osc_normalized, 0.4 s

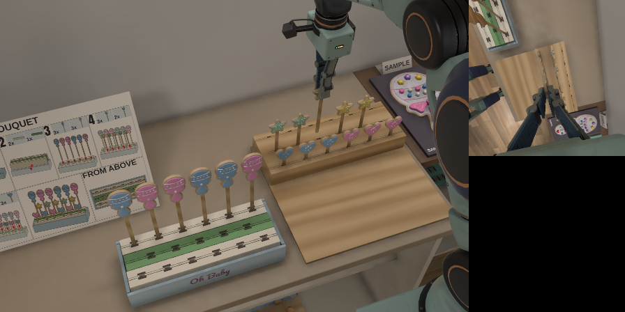R 577 11 285, 1 -1 -100, 100 0 1, 8. Base. Camera -210 452 1095, 62 -18 -76, -32 -95 -3

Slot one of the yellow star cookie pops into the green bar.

[-0.450, 0.368, -0.039, 0.000, 0.000, 0.000, 0.90, 0.000, 0.000, 0.000]
